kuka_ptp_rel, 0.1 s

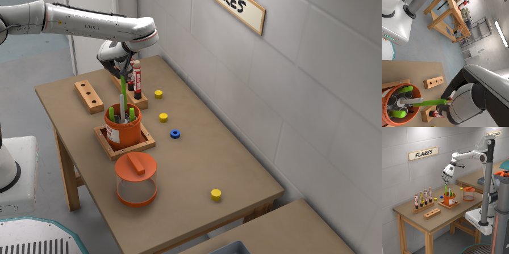R joints -9 9 99 -105 -105 64, 498 223 259, 25 32 -91, -79 62 0, 3, tips 21 49 176, 23 81 178, 9 64 89, -14 61 80, -31 59 72. Torso joints 420. Camera 409 -1142 1192, 18 74 -65, 98 -20 5

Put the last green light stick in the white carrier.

PTP_REL {A1 0.11, A2 0.06, A3 0.39, A4 -0.18, A5 0.37, A6 -0.55}
GRIP(0.0)
